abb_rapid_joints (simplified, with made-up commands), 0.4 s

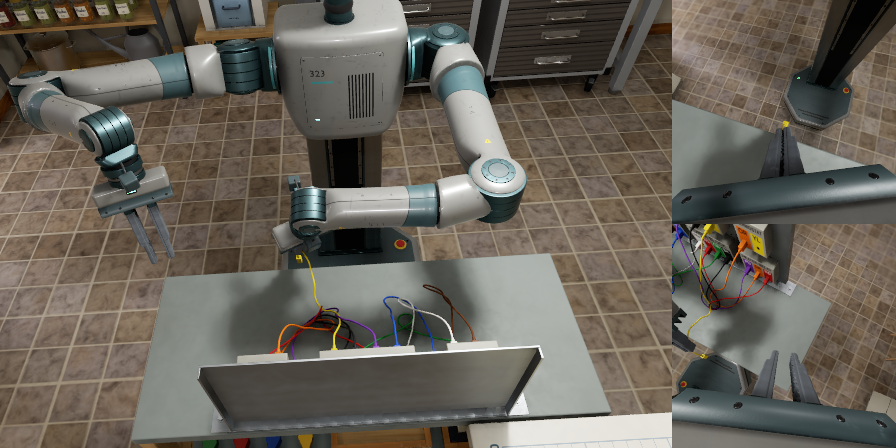R joints 109 74 -90 122 95 -87 30, 526 -384 227, 29 11 -95, 34 -94 0, 22. L joints 88 7 -91 100 109 -78 -63, 421 -127 79, -37 -17 -91, -44 90 1, 2. Torso joints 688. Base. Camera 1130 -25 1002, -64 -1 -77, 4 100 -5
T_ROB_R: MoveAbsJ [109.4,73.6,-90.0,122.5,95.5,-86.8,29.6], v10, fine, tool0;
T_ROB_R: g_MoveTo 21.8;
T_ROB_L: MoveAbsJ [87.9,6.8,-91.4,100.0,108.9,-77.6,-63.3], v10, fine, tool0;
T_ROB_L: g_MoveTo 2.4;
Set_torso [687.6];
Set_base [0.0,0.0,0.0];

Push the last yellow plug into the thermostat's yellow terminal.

T_ROB_R: MoveAbsJ [109.7,73.5,-89.8,122.3,95.8,-87.1,29.6], v10, fine, tool0;
T_ROB_L: MoveAbsJ [86.4,9.5,-88.8,98.5,112.4,-72.8,-56.9], v60, fine, tool0;
T_ROB_L: g_MoveTo 0.0;
Set_torso [684.5];
Set_base [-0.2,0.0,0.0];
